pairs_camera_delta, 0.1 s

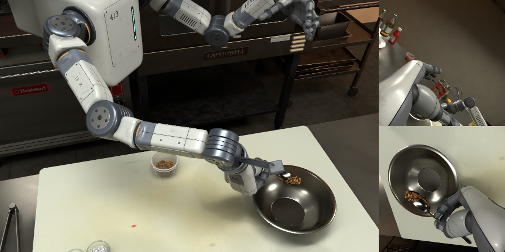R 177 99 846, 57 -23 79, -6 95 31, 0, tips 15 40 124, 23 52 125, 6 52 125, -11 43 56, -22 42 51. L 227 -250 842, -58 64 -50, -80 -33 50, 96, tips 15 12 123, 21 -106 124, 4 -106 125, -13 -107 122, -28 -104 102. Camera 785, 1 -73 -69

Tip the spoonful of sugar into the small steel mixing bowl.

R: position x=-2 y=+7 z=+2 rotation rx=-10.0 ry=-8.0 rz=+3.2 thumb thumb_x=+1 thumb_y=+18 thumb_z=-7 index index_x=-1 index_y=-8 index_z=-3 middle middle_x=+0 middle_y=-7 middle_z=-4 ring ring_x=+0 ring_y=+0 ring_z=+0 little little_x=+1 little_y=+0 little_z=+1 | L: position x=+0 y=+0 z=+0
